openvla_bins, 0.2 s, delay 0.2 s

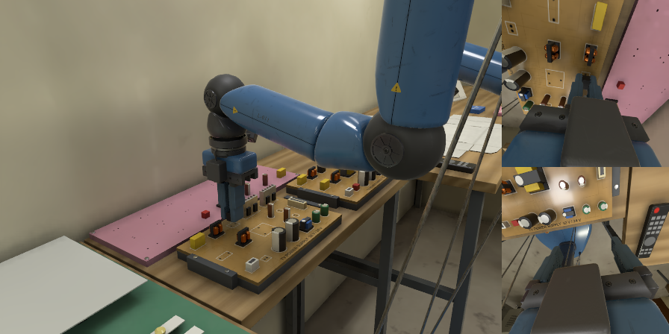R 374 -59 988, 4 94 34, 61 -29 74, 94. L -36 87 789, 4 94 33, -79 -18 59, 14. Camera 382, -4 -94 -34

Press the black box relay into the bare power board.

128 128 128 128 128 128 255 128 130 128 128 128 128 11
